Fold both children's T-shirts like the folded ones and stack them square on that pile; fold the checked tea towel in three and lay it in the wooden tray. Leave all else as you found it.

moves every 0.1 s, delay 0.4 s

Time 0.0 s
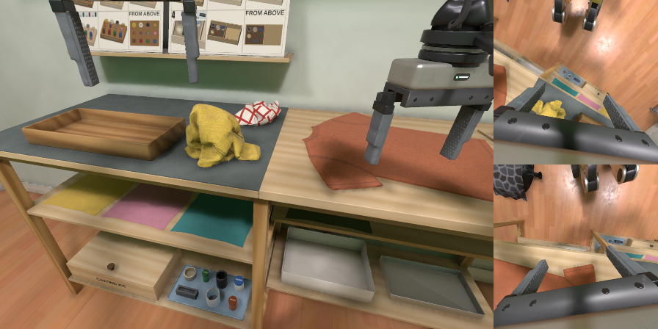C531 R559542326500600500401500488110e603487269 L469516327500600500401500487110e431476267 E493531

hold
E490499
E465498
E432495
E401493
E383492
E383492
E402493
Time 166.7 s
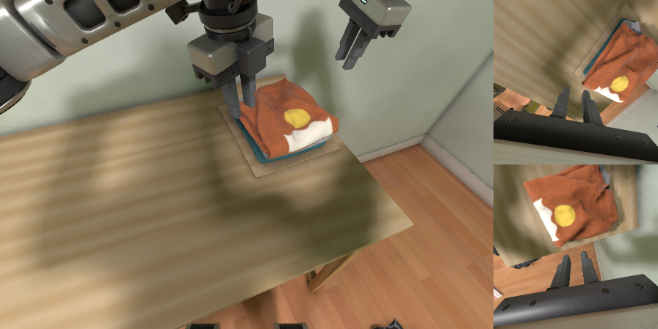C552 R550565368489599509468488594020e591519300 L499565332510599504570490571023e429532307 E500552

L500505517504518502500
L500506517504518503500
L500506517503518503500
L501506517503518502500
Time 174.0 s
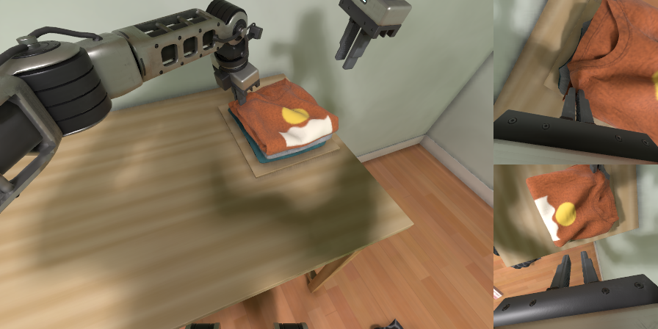C552 R550565368489599509468488594020e591518300 L496597380509596526566514426016e449539308 E500552

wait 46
L498493503501500499500
L495485506502500498500
L495477504501500499500
L497472498499501500500
L497468492498502501500
L496468488497502502500
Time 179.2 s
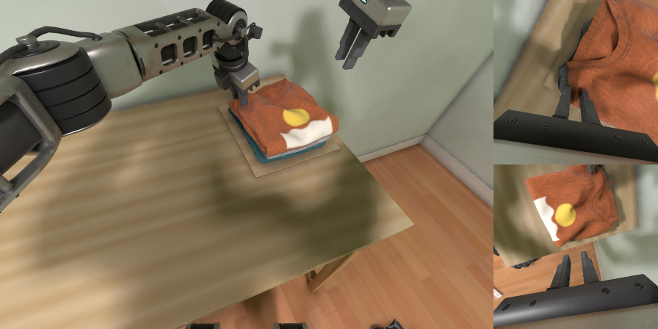C552 R550565368489599509468488594020e591518300 L496596380510596526566514426018e448538308 E500552

L497472485497502502500
L497476484497503502500
L497479482496504503500
L496481480496505503500
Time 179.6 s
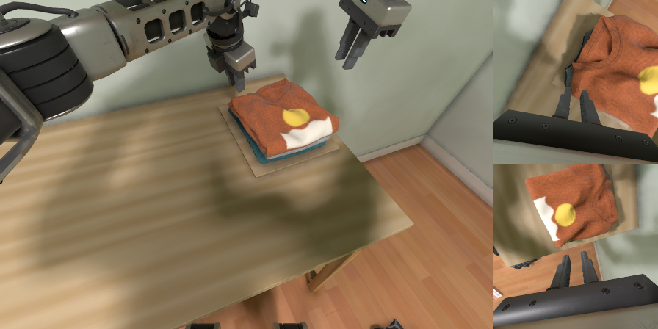C552 R550565368489599509468488594020e591518300 L494585380511596526565513425018e444533308 E500552

L496482477497505502500
L494483475497505502500
L494483473497505502500
L494484471496505502500
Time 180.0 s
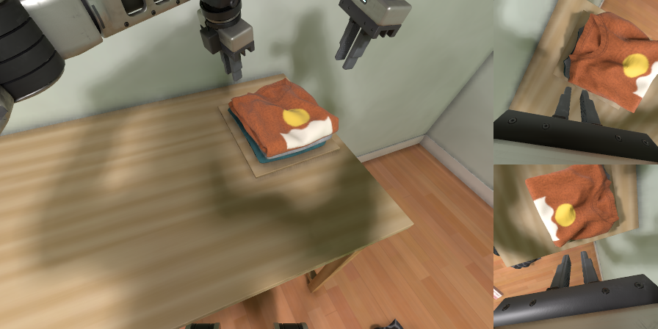C552 R550565368489599509468488594020e591518300 L493574373508597521561512422018e440527308 E500552

L494487468496505502500
L493488466497505502500
L492490464497505502500
L492493464496504502500
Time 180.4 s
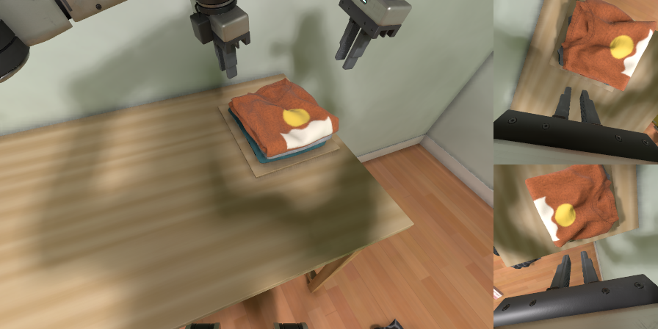C552 R550565368489599509468488594020e591518300 L491566362507598517554510417018e433523307 E500552

L494496469497504502500
L495498476498503501500
L497499486
L499500495
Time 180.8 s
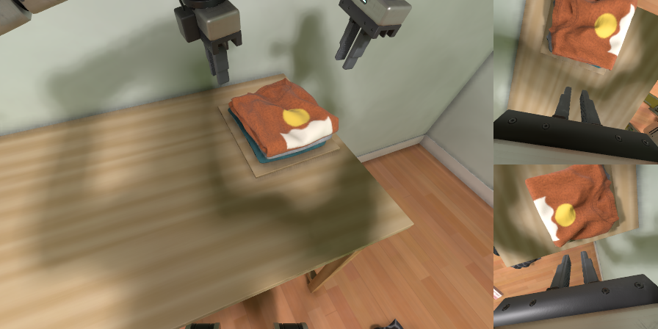C552 R550565368489599509468488594020e591518300 L488561348505599512548508412018e424521305 E500552

L501500500499500501500
hold
L500500500
B499500499
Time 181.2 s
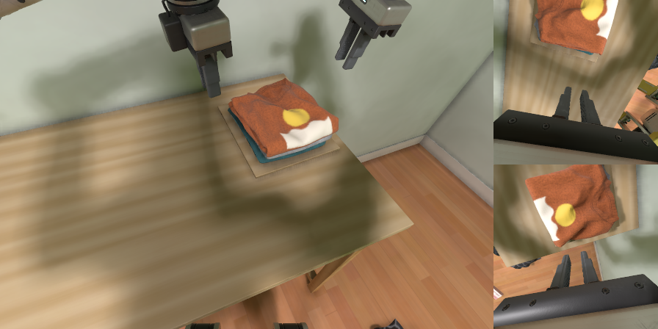C552 R550565368489599509468488594020e591518300 L486560337504600509544507410018e419521304 E500552

B493500491
B482500475
R502499498 B468501458
L502499498 B458502445
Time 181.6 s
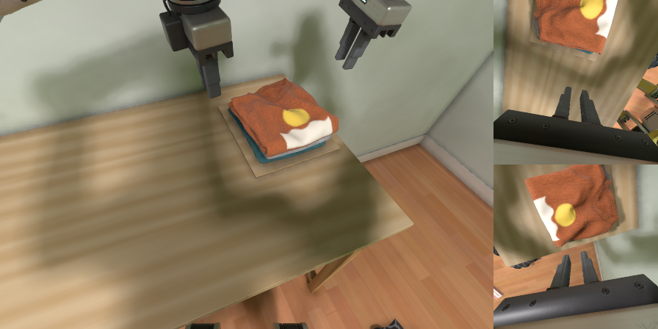C552 R550565368489599509468488594020e591518300 L486560337503600508544506410018e420521304 E500552

B452503436
R500499499 L501500500 B450503433
B452503436
R500500500 B458502445
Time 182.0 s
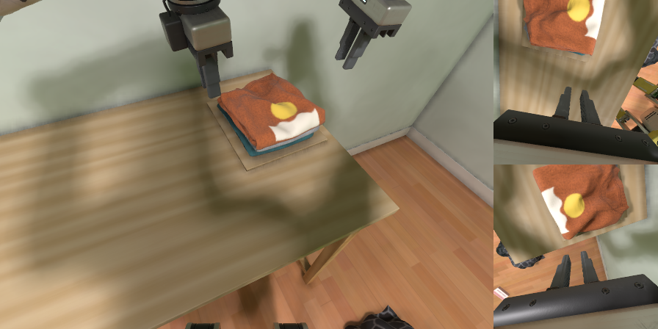C552 R550565367489599509468488594020e591518299 L486560337503600508544506410018e420521303 E500552

B468502458
L498501501 B481501474
R498501502 B491500490
R497501502 L498501502 B488500499
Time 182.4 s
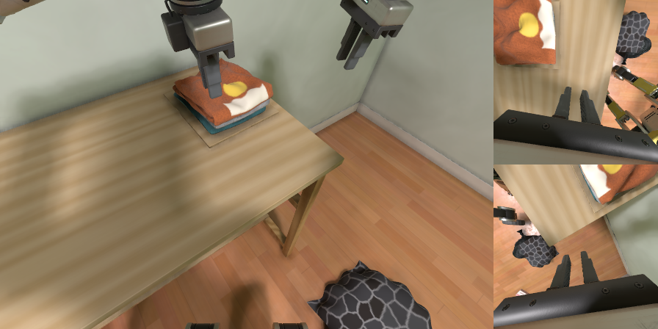C552 R550565367489599509468488594020e591518300 L486560337503600508544506410018e420521304 E500552

B474500501
B458500501
B451500500
R501499499 B454500500
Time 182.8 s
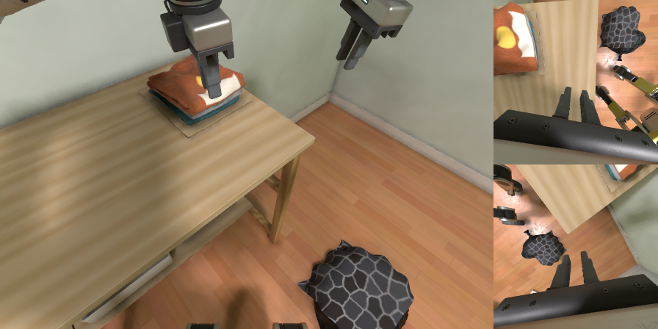C552 R550565368489599509468487594020e591519300 L486560337503600508544506410018e420521304 E500552

B466500500
B483500500
B497500503
B503500510
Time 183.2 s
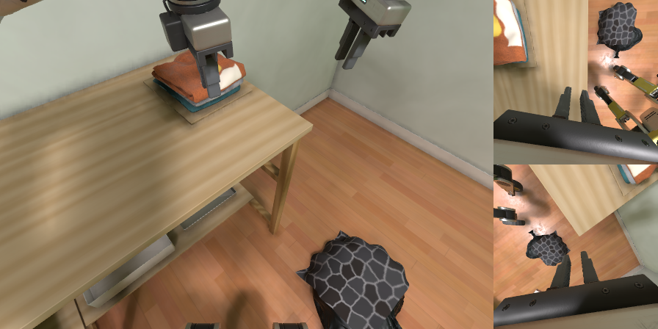C552 R550564368489599509468488594020e591518300 L486559337503600508544506410018e420521304 E500552

B502500519
B500500527
R499499500 L499499499 B499500536
R499500501 L499500500 B500500544
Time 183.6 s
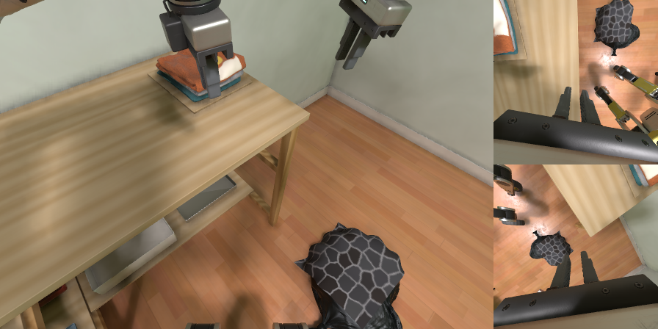C552 R550564368489599509468487594020e591518300 L486559337503600509544506410018e420521304 E500552

B500500551
R499500500 B500500558
B499500564
R499500500 B500500569
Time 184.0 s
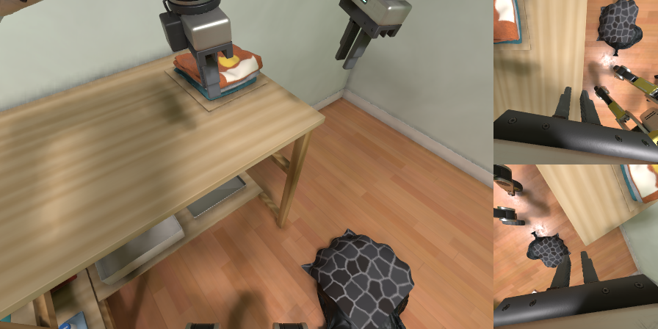C552 R550565368489599509468488594020e591518300 L486560337503600508544506410018e420521304 E500552

L499500500 B500500573
B500500577
B500500580
B500500582
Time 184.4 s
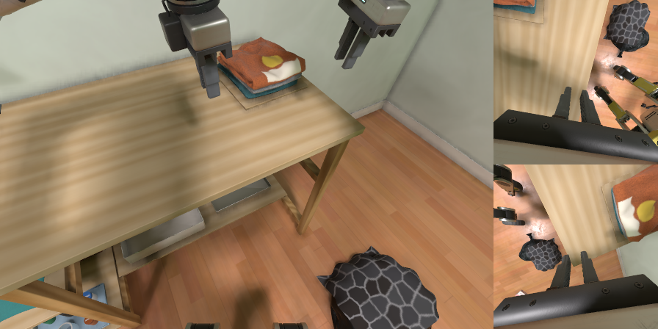C552 R550565368489599509468488594020e590518300 L485560337503600508544506410018e420521304 E500552

B500500583
B500500583
R499500500 B500500582
B500500580
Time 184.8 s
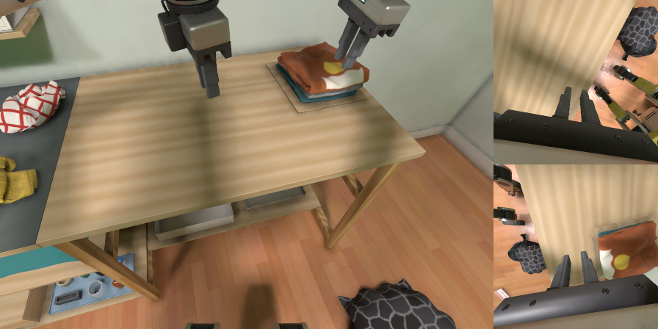C552 R549565368489599509468488594020e590518300 L485560337503600508544506410018e420521304 E500552

R500500500 B500500578
B500500574
B500500570
B500500564
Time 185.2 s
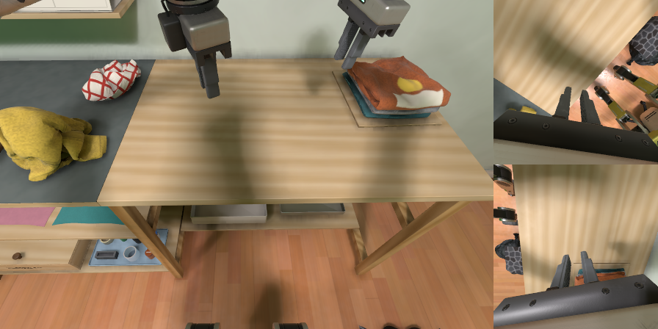C552 R549565368489599509468488594020e590518300 L485560337503600508544506410018e420521304 E500552

B500500558
R501500500 B500500552
L501500500 B500500545
R501500499 B500500537
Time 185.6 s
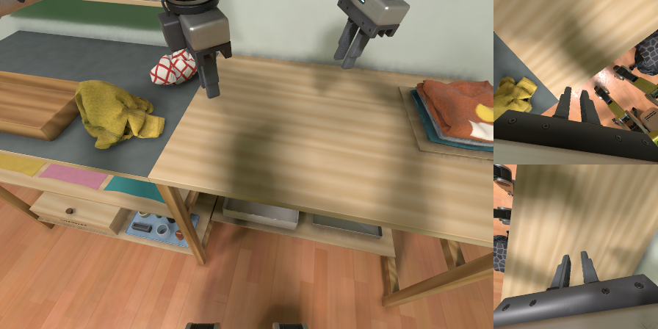C552 R549565368489599509468488594020e590518300 L485560337503600508544506410018e420521304 E500552

B500500528
R501500500 B500500520
R501500500 L501500500 B500500512
R501500500 B502500504
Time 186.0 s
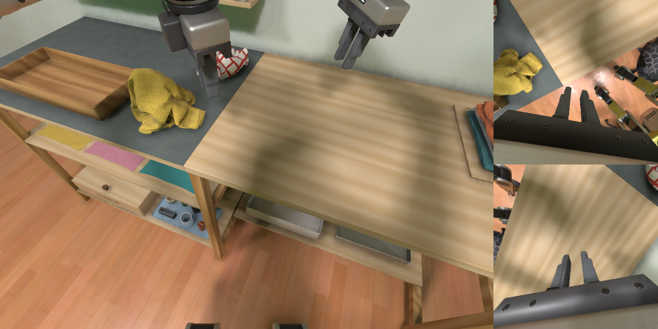C552 R550565368489599509468488594020e590518300 L485560337503600508544506410018e420521304 E500552

B512500500
B527500499
B541500500
B552500500
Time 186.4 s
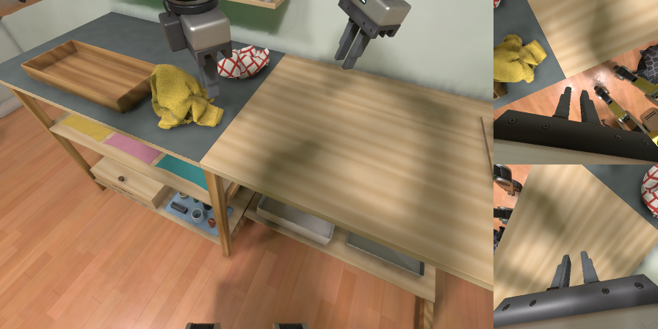C552 R550565368489599509468488594020e591518300 L486560337503600508544506410018e420521304 E500552

B557500500
B557500500
B551500500
B541500500
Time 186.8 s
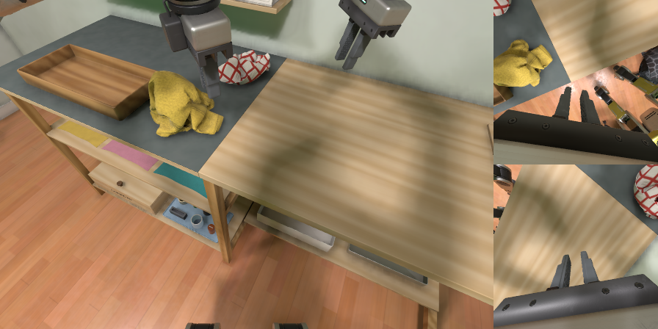C552 R550565368489599509468488594020e591518300 L486560337503600508544506410018e420521304 E500552

B527500500
B512500500
hold
hold
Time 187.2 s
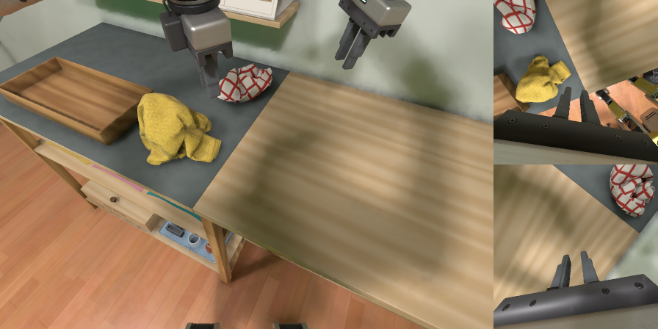C552 R550565368489599509468488594020e591518300 L486560337503600508544506410018e420521303 E500552

hold
hold
hold
hold
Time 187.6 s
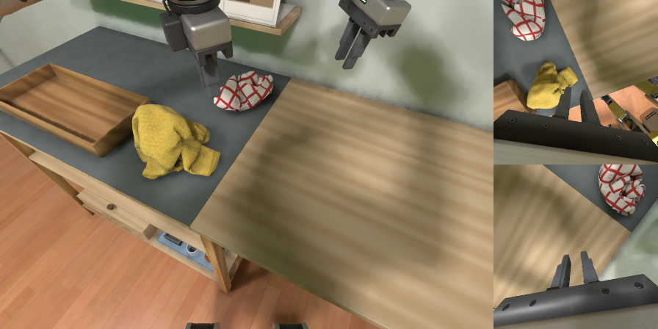C552 R550565368489599509468488594020e591518300 L486560337503600508544506410018e420521304 E500552

L499506501500496500524
L497513502499491500500
L495520502498487500500
L494523503498484500500
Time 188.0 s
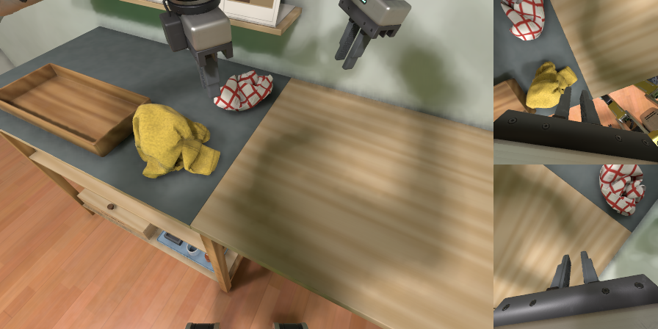C552 R550565368489599509468488594020e591518300 L486560337503600508544506410018e420521304 E500552

L494525503498483500500
L494526503498482500500
L494526503498482500500
L494525504498482500500
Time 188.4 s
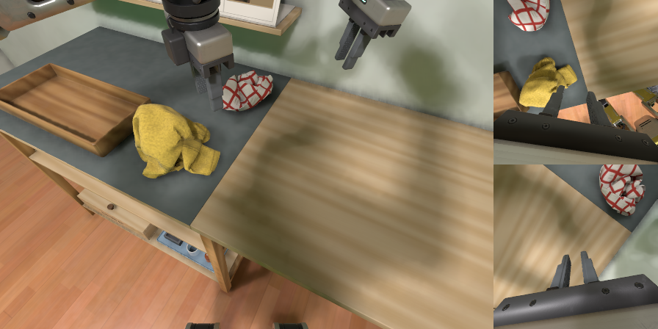C552 R550565368489599509468488594020e591518300 L484566338502600507557505418042e419523304 E500552

L494525503498483500500
L494525503499483500500
L494526503499482500500
L494525503498483499500
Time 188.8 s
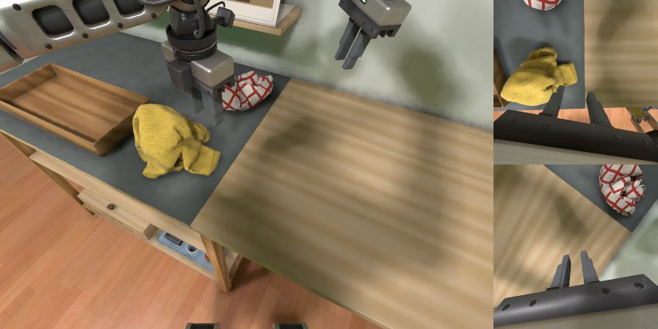C552 R550565368489599509468488594020e591518300 L482577339500600504576502435042e418529304 E500552

L495521503498486499500
L496515502499490500500
L498507501500494500500
L500502500
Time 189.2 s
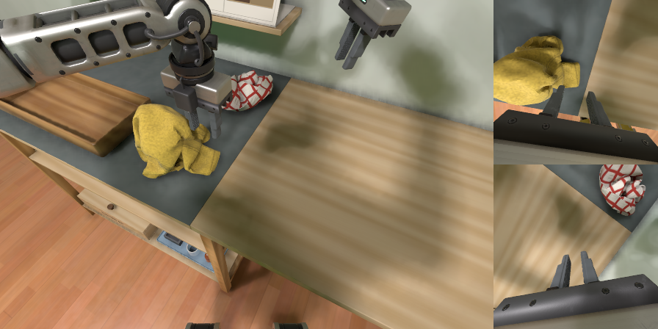C552 R550565368489599509468488594020e591518300 L479588341500600502591501458042e417534303 E500552

hold
hold
L500500500
L500502500500500500492
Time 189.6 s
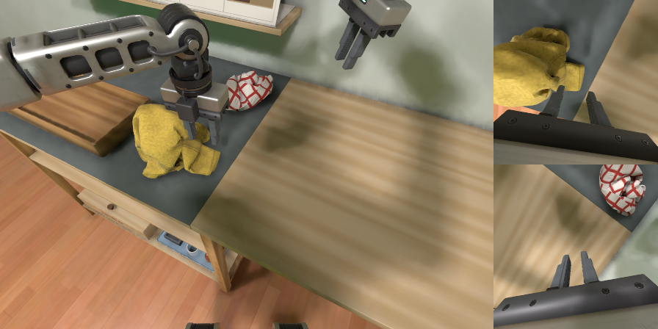C552 R550565368489599509468488594020e591518300 L478593342500600500595500470042e417538302 E500552

L501513500
L501525500500500501500
L501530500
L501531500
L501531500
L500529500
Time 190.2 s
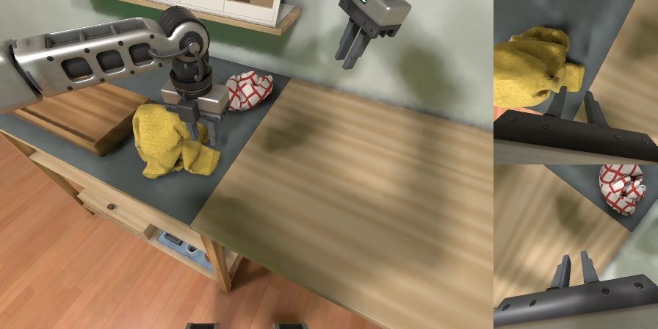C552 R550565368489599509468488594020e591518300 L478595342500600500595500470034e417539302 E500552

L500518500
L500506500500501500500
hold
hold
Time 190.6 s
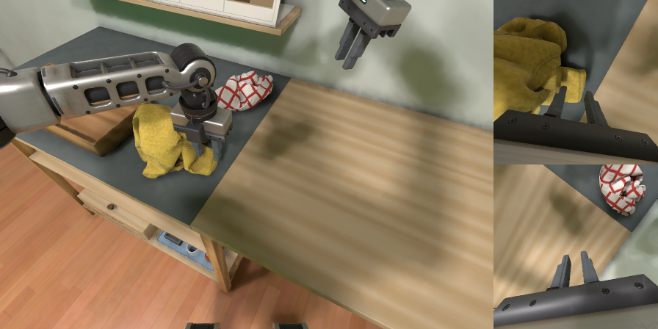C552 R550565368489599509468488594020e591518300 L478609342499600500595501470034e419545302 E500552

hold
hold
hold
L500501500
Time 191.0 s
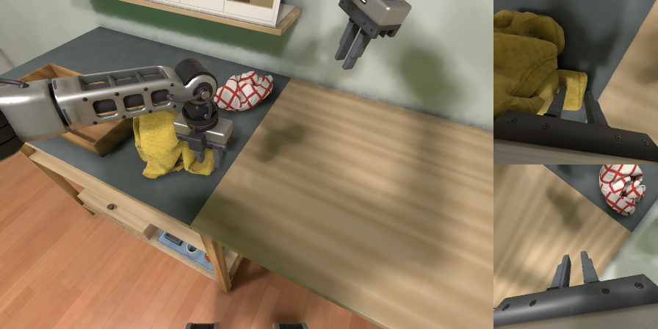C552 R550565368489599509468488594020e591518300 L478613342499600500595501469034e420547301 E500552

hold
L500502500
hold
L500502500
hold
hold
L500502499
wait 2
L500502500499500500495
L500503500
L501502499500500499495
L501502499
L501503499499500499495
hold
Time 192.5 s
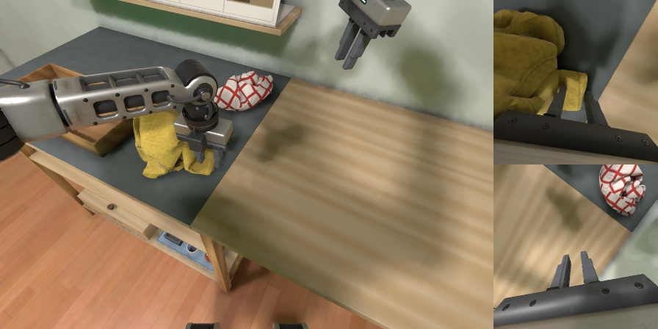C552 R550565368489599509468488594020e591518300 L478614342499600500595501469030e420547301 E500552

L501502499499500500495
hold
L502503499500500500495
hold
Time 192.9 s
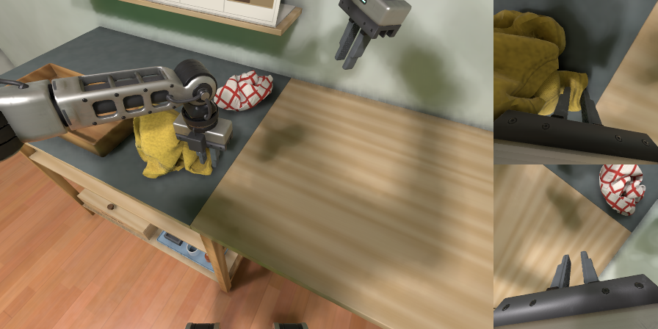C552 R550565368489599509468488594020e591518300 L478614342499600500595501470020e420547301 E500552

L501503499499501499497
L501502499
L500502499500500499497
L501503499
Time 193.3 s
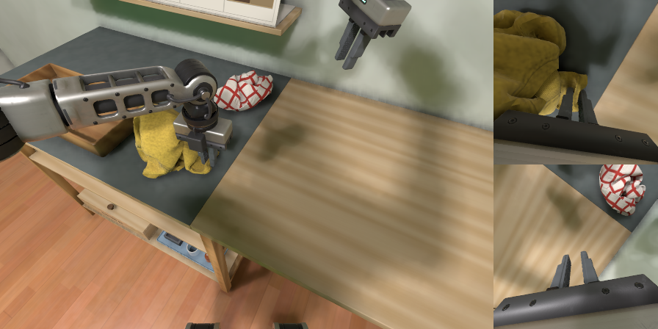C552 R550565368489599509468488594020e591518300 L478614342499600500595501470011e420547301 E500552

hold
L500503499499500500500
L500503499499500500497
hold
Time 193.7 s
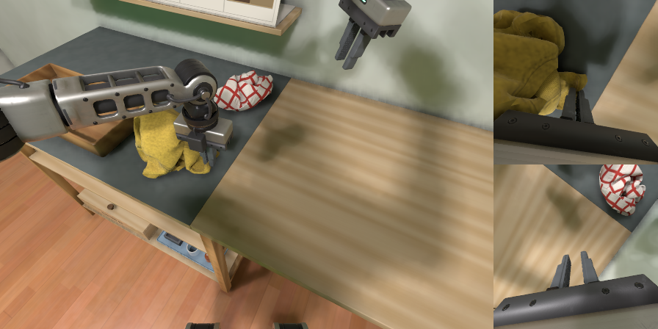C552 R550565368489599509468488594020e591518300 L478614342500600500595500469004e420547301 E500552

hold
L500503499499500500504
hold
hold
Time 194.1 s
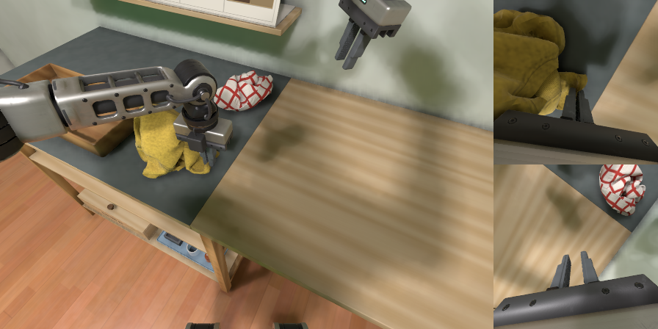C552 R550565368489599509468488594020e591518300 L478614342500600500595500470003e420547301 E500552

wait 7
R502500497499502500540 L500492500500501500500
R504499493499504501540 L500480500
R507497489498506501535 L500466501500502500500
R509497487498507501500 L500457501
R510498485498508502500 L499454501500502499500
R510498483498508503500 L500454501501502499500
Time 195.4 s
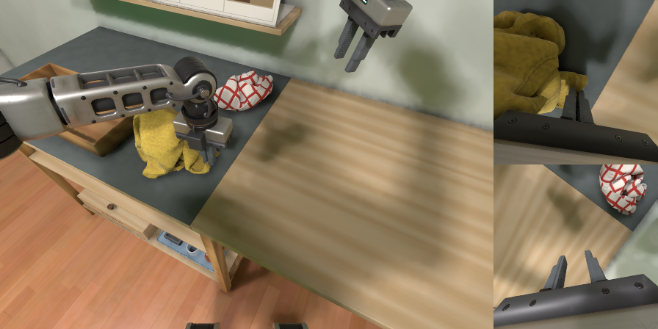C552 R551565367489599509470489595050e591518300 L478611342500600500595500469003e420546301 E500552

R510498482499508505500 L501453502504502498500
R510498482501508506500 L502453503507502497500
R510499480501508507500 L503453502508502496500
R510499479501508508500 L504453502508501496500
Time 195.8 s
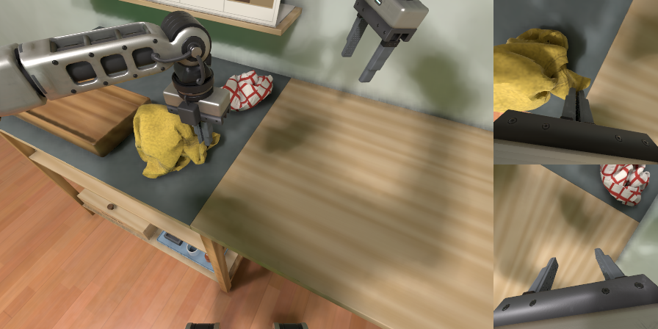C552 R554564361487599507481490598070e597518296 L478593342500600501594500467003e418539302 E500552

R511499479501508508500 L504453503508501496500
R511499479501508507500 L504454502508502496500
R510499479501508507500 L505454502508502496500
R509499480501508508500 L506454502508502495500
